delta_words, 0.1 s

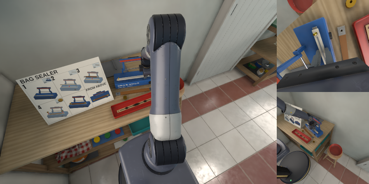R 47 645 609, -3 98 18, 18 18 -97, 17. Base. Head -22 54. Camera 724, 0 81 58, 100 0 0

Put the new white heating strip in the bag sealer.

R right 0 open 24 B500500500
